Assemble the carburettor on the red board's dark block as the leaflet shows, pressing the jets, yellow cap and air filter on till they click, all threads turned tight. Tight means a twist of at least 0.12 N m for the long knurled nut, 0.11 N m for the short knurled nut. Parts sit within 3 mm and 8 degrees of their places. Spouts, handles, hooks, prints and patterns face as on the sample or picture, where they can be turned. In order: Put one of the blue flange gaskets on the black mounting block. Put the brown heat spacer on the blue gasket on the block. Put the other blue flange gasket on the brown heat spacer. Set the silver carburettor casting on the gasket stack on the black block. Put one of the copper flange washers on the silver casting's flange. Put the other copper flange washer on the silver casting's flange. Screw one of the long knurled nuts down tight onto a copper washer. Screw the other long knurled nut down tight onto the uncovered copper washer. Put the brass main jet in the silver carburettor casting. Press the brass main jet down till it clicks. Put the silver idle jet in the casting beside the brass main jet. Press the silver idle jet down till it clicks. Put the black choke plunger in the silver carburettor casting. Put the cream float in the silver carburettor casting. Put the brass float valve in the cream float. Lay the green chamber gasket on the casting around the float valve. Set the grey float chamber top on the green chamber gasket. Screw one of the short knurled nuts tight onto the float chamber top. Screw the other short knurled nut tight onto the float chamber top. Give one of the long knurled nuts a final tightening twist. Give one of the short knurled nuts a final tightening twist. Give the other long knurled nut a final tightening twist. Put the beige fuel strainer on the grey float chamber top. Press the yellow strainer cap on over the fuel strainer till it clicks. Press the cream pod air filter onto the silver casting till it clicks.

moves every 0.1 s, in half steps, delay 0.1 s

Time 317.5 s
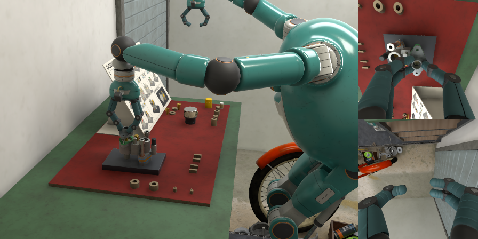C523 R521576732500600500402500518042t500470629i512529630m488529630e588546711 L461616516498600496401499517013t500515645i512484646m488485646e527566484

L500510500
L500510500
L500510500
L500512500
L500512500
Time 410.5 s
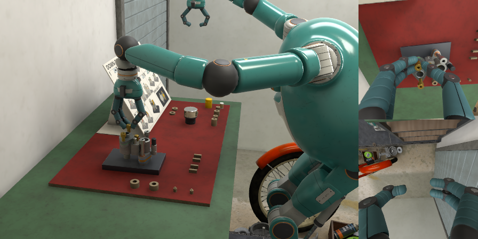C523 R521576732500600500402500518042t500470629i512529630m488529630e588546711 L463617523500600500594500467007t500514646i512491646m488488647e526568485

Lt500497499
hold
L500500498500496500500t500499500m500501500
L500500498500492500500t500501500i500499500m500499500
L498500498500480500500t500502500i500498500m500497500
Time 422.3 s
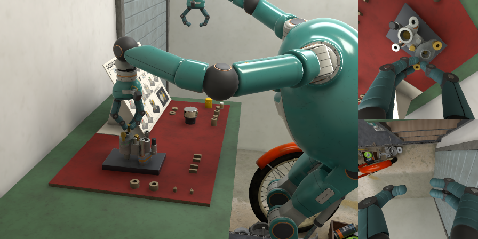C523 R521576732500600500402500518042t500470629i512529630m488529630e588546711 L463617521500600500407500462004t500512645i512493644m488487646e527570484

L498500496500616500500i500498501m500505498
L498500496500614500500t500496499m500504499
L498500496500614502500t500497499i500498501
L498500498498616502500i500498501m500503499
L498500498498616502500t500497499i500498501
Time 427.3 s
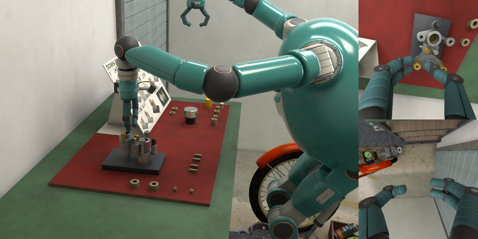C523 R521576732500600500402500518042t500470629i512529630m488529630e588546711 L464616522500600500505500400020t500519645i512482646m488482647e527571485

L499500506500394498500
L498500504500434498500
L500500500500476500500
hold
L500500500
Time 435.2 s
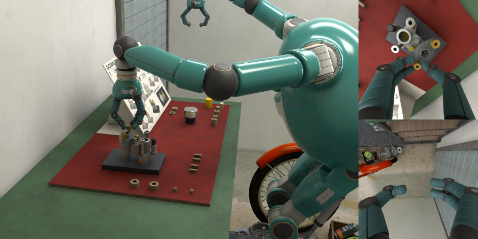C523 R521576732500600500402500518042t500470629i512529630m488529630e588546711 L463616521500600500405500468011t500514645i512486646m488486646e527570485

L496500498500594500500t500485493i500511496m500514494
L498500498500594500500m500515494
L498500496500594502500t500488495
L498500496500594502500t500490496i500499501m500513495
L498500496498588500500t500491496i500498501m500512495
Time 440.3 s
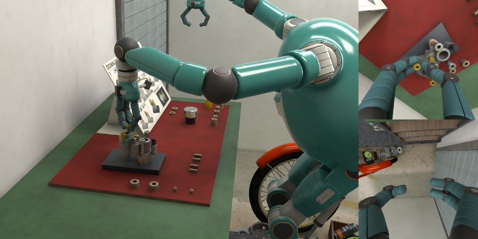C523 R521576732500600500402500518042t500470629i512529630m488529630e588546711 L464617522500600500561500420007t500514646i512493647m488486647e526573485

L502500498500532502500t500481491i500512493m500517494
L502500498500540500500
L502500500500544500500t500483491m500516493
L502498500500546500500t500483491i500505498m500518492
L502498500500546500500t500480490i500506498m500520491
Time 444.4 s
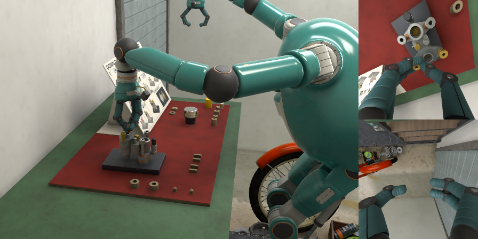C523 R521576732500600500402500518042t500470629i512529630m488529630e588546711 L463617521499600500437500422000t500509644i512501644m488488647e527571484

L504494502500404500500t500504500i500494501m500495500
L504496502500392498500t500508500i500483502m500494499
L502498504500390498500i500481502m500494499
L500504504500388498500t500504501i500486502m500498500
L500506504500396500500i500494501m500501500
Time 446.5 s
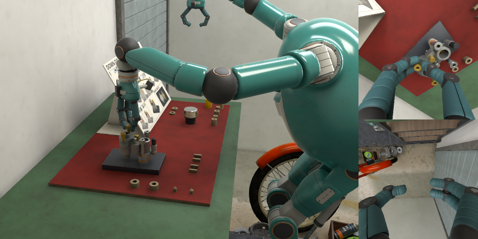C523 R521576732500600500402500518042t500470629i512529630m488529630e588546711 L464618523500600500553500415004t500513645i512495646m488487647e527573485

L500500500500544500500t500475485i500515491m500523489
L500500500500546500500t500476486i500511494m500524489
L500498500500546500500
L500498502500544500500t500477487i500507496m500525488
L500498502500544500500
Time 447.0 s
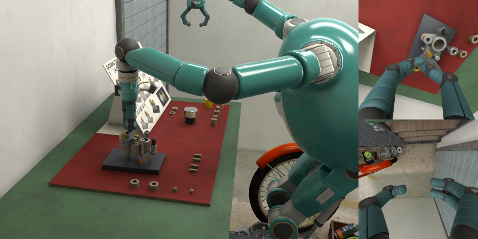C523 R521576732500600500402500518042t500470629i512529630m488529630e588546711 L464618522500600500514500401000t500510644i512504641m488487647e527572485

L500498502500546500500
L500498502500546500500
L500498502500544500500
L500498502500544500500
L500498502500544500500
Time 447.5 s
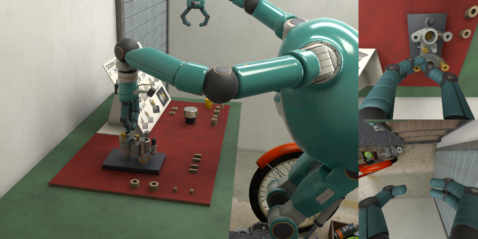C523 R521576732500600500402500518042t500470629i512529630m488529630e588546711 L464618521500600500473500404000t500510644i512504641m488487647e527572484

L500498502500546500500
L500498502500546500500
L502498502500544500500
L500498502500544500500t500480489
L500498502500546500500
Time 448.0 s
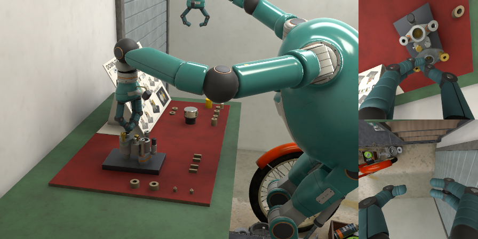C523 R521576732500600500402500518042t500470629i512529630m488529630e588546711 L463618521500600500436500423000t500508644i512506640m488489646e527571484

L502498502500546500500
L502498502500544500500
L500500502500544500500
L502500502500544500500
L502500502500546500500t500478488m500526487
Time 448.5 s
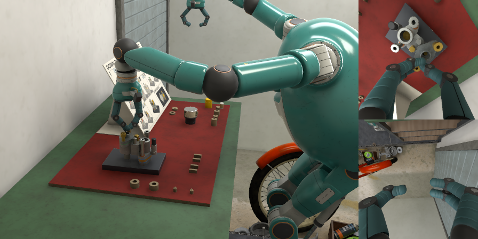C523 R521576732500600500402500518042t500470629i512529630m488529630e588546711 L463618521500600500410500456000t500509644i512506640m488487647e527571485

L502500502500546500500
L502500502500546500500
L502500500500544500500
L502500500500542498500
L504500500500526498500
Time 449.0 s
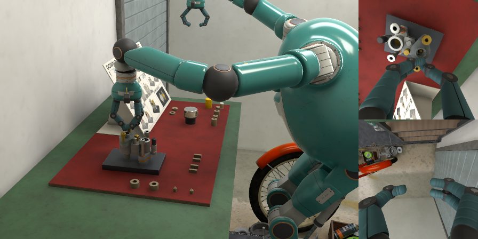C523 R521576732500600500402500518042t500470629i512529630m488529630e588546711 L462618521500600500400500496000t500509645i512506640m488487647e527571485

hold
L504500500500502500500
hold
hold
L500500500500500500500
hold
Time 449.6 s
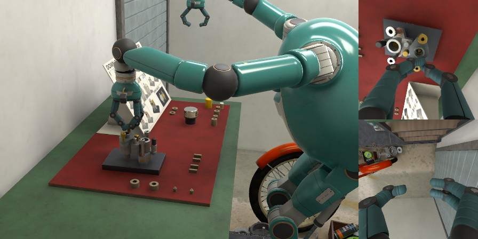C523 R521576732500600500402500518042t500470629i512529630m488529630e588546711 L462618521500600501400500504000t500509645i512506640m488487647e527570485

hold
Lt500479488m500527486
L500500500
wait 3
Lt500481489i500504497m500526486
L504500500500498500500t500491496i500501499m500513495
L506500499498494500500t500501500i500499500m500500501
L506498499498482500500t500503500i500497500m500498500
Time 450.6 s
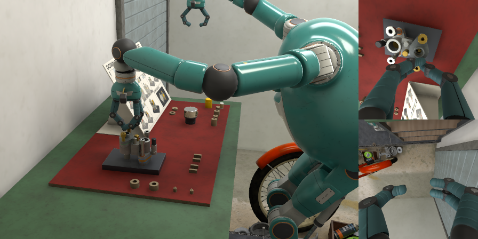C523 R521576732500600500402500518042t500470629i512529630m488529630e588546711 L462618521500600501400500503000t500510644i512506640m488487647e527570485

L506496499500464500500t500504500i500495501m500497500
L504496502500432498500t500504500i500494501m500496500
L504496502500404498500t500506499i500485503m500494499
L504498502500392500500t500506500i500483504m500497499
L504500502500388500500t500504500i500484504
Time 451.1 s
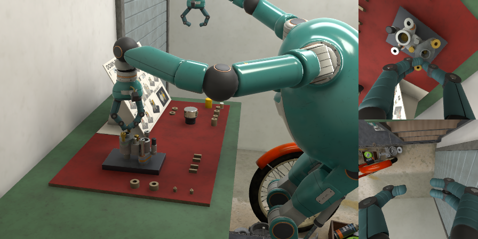C523 R521576732500600500402500518042t500470629i512529630m488529630e588546711 L463617521501600500411500455008t500516645i512499641m488483647e527571485

L502500504500386500500t500501501i500489504
L501500506500386500500
L500500504500386498500t500499500
L500500504500388498500t500499500
L498504504500388500500
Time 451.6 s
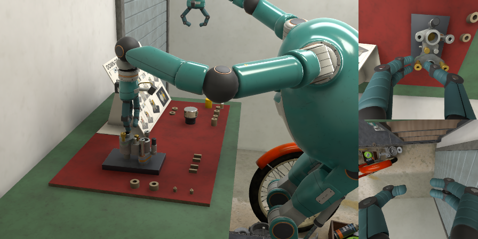C523 R521576732500600500402500518042t500470629i512529630m488529630e588546711 L464617522500600500495500400020t500520645i512483646m488482646e527572485

L498506504500396500500
L498504502500434500500
L500502500500476500500
hold
hold
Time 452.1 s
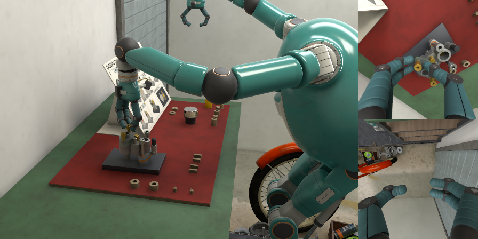C523 R521576732500600500402500518042t500470629i512529630m488529630e588546711 L464618523500600500562500422019t500519645i512483646m488482646e526573485

hold
Lt500495500i500504500m500505500
hold
Li500504500
Lt500495500i500504500m500505500
Lt500495500i500504500m500505500
Lt500501500i500504500m500502500
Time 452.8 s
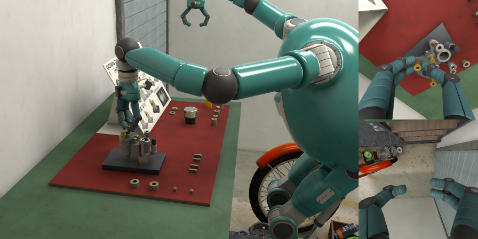C523 R521576732500600500402500518042t500470629i512529630m488529630e588546711 L464618523500600500562500421009t500514646i512487646m488487647e527573485

L500500500500502500500i500504500m500500499
L500500500500510500500t500501499i500504500m500500499
L500500500500522500500i500505500
L500500498500534500500i500505500
L500500498500540500500t500495498i500503499m500504499
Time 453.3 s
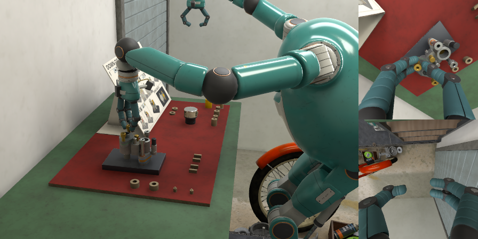C523 R521576732500600500402500518042t500470629i512529630m488529630e588546711 L464618523500600500552500415008t500515645i512493647m488487646e527573485

L502500498500544500500t500488495i500506496m500509496
L502500498500544500500t500487494i500507495m500510496
L502498500500544500500t500488495i500506497m500511496
L502498500500544500500t500487495i500506498m500514495
L500498500500544500500t500484493i500506498m500516494
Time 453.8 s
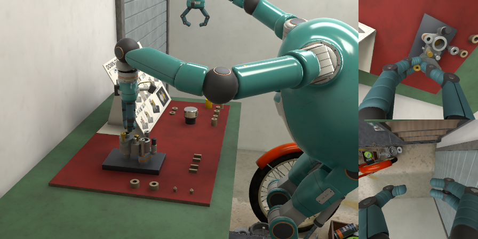C523 R521576732500600500402500518042t500470629i512529630m488529630e588546711 L464618522500600500514500401001t500511644i512499643m488487646e527572485

L500498500500544500500t500482491i500508496m500518492
L500498500500546500500t500480489i500509495m500520491
L500498500500546500500t500478487i500510494m500522489
L500498500500544500500t500477486i500510494m500524488
L502498500500542500500t500476486i500510494m500525488
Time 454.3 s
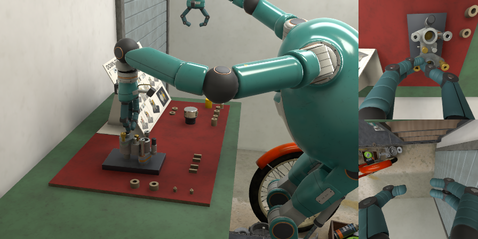C523 R521576732500600500402500518042t500470629i512529630m488529630e588546711 L464618521500600500472500404000t500510644i512504641m488487646e527572485

L502498502500532500500
L502498502500522500500
L502498502500516500500
L502498502500516500500
L502498502500516500500
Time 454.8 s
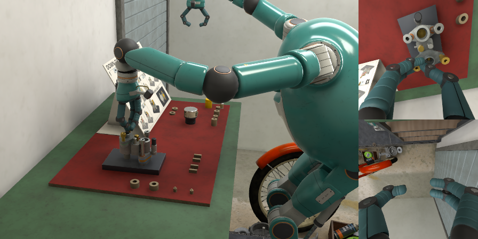C523 R521576732500600500402500518042t500470629i512529630m488529630e588546711 L463618521500600500450500413000t500510644i512505641m488488646e527572484

L500500500500498500500
hold
hold
hold
hold
L502498500500512500500
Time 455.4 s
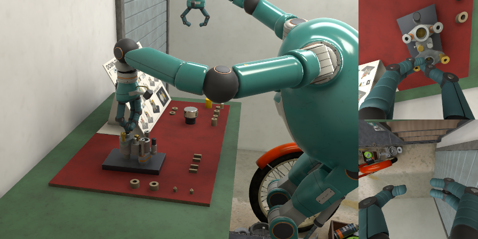C523 R521576732500600500402500518042t500470629i512529630m488529630e588546711 L463618521500600500450500414000t500510644i512505641m488487646e527572485

L502498500500524500500
L500500500500530500500
L500498502500528500500t500479488m500524488
L500498502498518500500
hold
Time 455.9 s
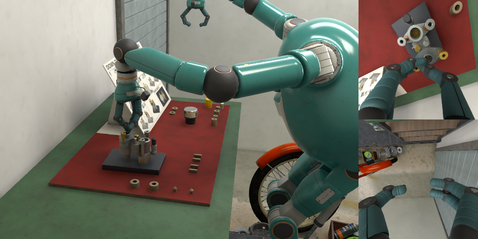C523 R521576732500600500402500518042t500470629i512529630m488529630e588546711 L463618521500600500433500426000t500508643i512507640m488488646e527571484

L502500502500502500500
hold
L500500500500500500500m500526486
hold
hold
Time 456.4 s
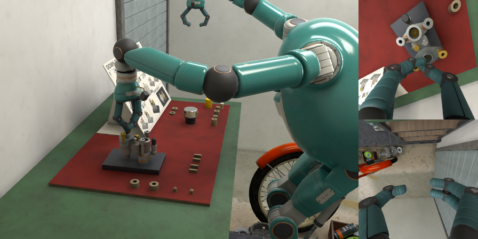C523 R521576732500600500402500518042t500470629i512529630m488529630e588546711 L463618521500600500432500426000t500509644i512507640m488486647e527571485

hold
L500500500500500500500
hold
Lt500479488m500528485
Lt500480488i500506496
Lt500481489i500505496m500527486
L502500502500498500500t500491495i500502498m500514494
L504500502498496500500t500502500i500498500m500500501
L504500502498494500500t500505501i500495501m500497501
L502500500500492500500t500505500i500493501m500496500
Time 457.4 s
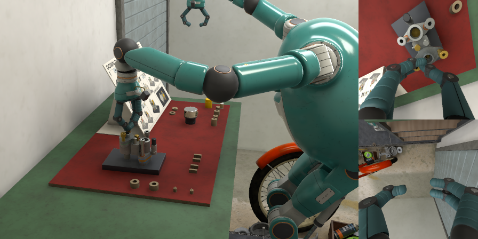C523 R521576732500600500402500518042t500470629i512529630m488529630e588546711 L463618521500600500434500425000t500510644i512508639m488487647e527571485

L502500500500492500500t500508501i500487503m500494500
L500498498500490500500t500511501i500480505m500496499
Lt500511502i500481506m500498500
L498500498500496500500t500511503i500485505
L500502500t500507502
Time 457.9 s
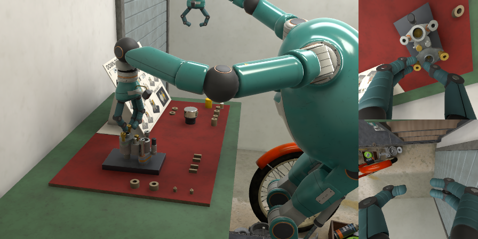C523 R521576732500600500402500518042t500470629i512529630m488529630e588546711 L463617521500600500439500420018t500520644i512487644m488482647e527571484

Lt500505502
hold
Lt500503502
L500504498500496498500t500502502
L500502500500486498500t500501501
L500502500500474500500t500500501i500501500
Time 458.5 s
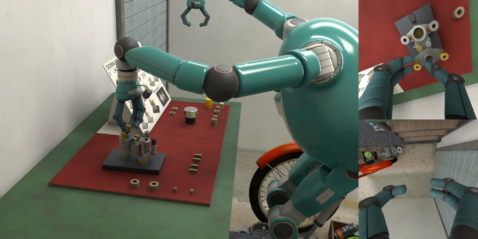C523 R521576732500600500402500518042t500470629i512529630m488529630e588546711 L463617521500600500442500419023t500522646i512482646m488482647e527571484

L502500500500448500500
L502498502500420498500
L503496506500404498500t500499500
L501496506500398500500t500497499
L499502506500398500500
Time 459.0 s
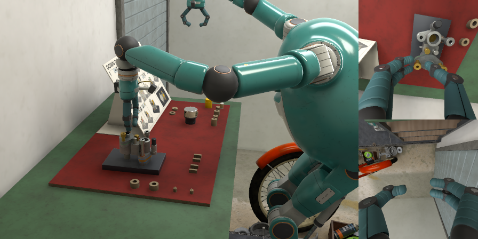C523 R521576732500600500402500518042t500470629i512529630m488529630e588546711 L464616522500600500503500400022t500522647i512483646m488482647e527571485

L498506504500400500500
L498506504500424500500
L498502502500464500500
hold
hold
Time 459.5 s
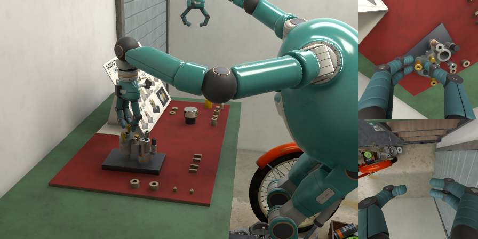C523 R521576732500600500402500518042t500470629i512529630m488529630e588546711 L463617523500600500562500421020t500519646i512483646m488482647e526573486

hold
L502502498t500494500i500504501m500506500
L502504496
L502502498t500494500i500505500m500506500
Lt500494500i500506500m500506500
Lt500494499i500506499m500501499
Lt500499499i500506499
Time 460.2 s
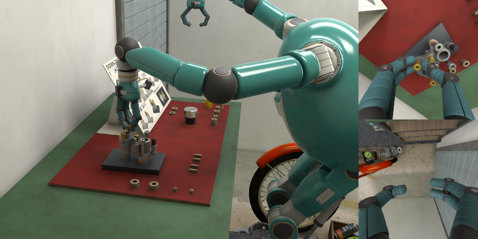C523 R521576732500600500402500518042t500470629i512529630m488529630e588546711 L464617522500600500561500421009t500514646i512487647m488487648e527573485

L500502500500502500500i500506500
L500500500500512500500i500505500
L500500500500522500500t500489496i500505497m500508497
L500500500500532500500t500480491i500511493m500515494
L502500498500540500500t500474486i500515491m500521491
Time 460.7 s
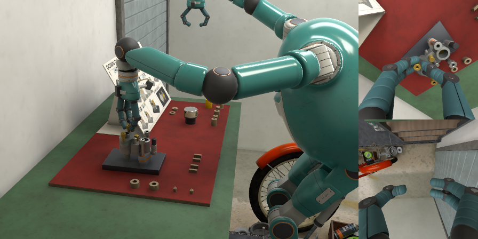C523 R521576732500600500402500518042t500470629i512529630m488529630e588546711 L464618522500600500554500416004t500513645i512495646m488486647e527573485

L500498500502544500500i500512494
L500498502502544500500t500478487i500508496m500522490
L500498502500544500500t500479488i500507496m500522490
L500498502500542500500
L500498502500532500500
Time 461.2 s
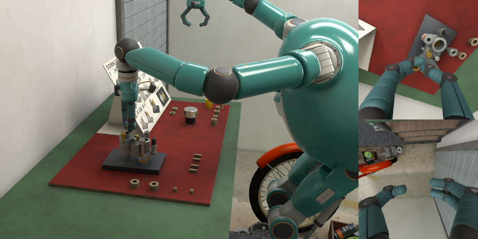C523 R521576732500600500402500518042t500470629i512529630m488529630e588546711 L464618521500600500519500402000t500509644i512504641m488486647e527572485

L500498502500522500500
L500498502500518500500
L500498502500516500500
L500498504500516500500
L500498504500516500500
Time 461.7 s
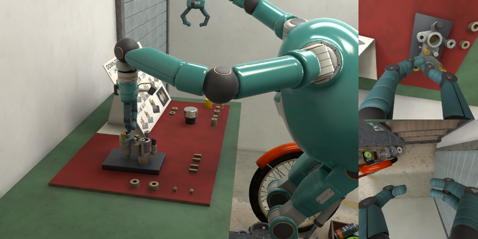C523 R521576732500600500402500518042t500470629i512529630m488529630e588546711 L464618521500600500498500400000t500509644i512504641m488486647e527572484

L500498504500516500500
L500500500500494500500
L502500502
hold
hold
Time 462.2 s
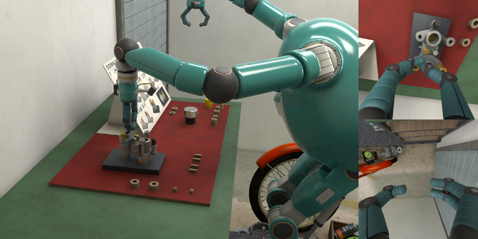C523 R521576732500600500402500518042t500470629i512529630m488529630e588546711 L464618521500600500495500400000t500509644i512504641m488486647e527572484

hold
L500500502500514500500
L500500500500526500500
L500500500500530500500
L500500502500528500500
L502498502500518498500
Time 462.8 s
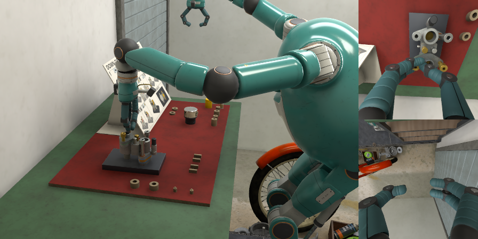C523 R521576732500600500402500518042t500470629i512529630m488529630e588546711 L463618521500600500481500402000t500508644i512504641m488487647e527572484

hold
hold
L502500500500500500500
hold
hold
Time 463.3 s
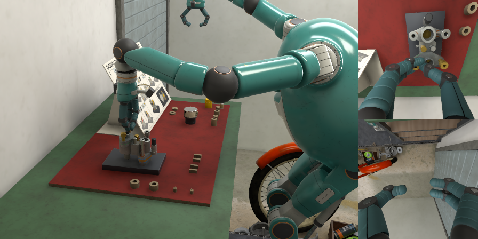C523 R521576732500600500402500518042t500470629i512529630m488529630e588546711 L463618521500600500474500404000t500508644i512504641m488487646e527572485

hold
L500500500500500500500
hold
Lt500480489m500522489
hold
Lt500482490i500504498m500521490
L502500500t500492496i500501499m500511496
L504498502498496500500t500501500i500499500m500500501
L504498502498494498500t500503500i500497500m500498500
L504498502500494498500t500504500i500495501m500497500
L502500502500492500500t500505500i500494501m500496500
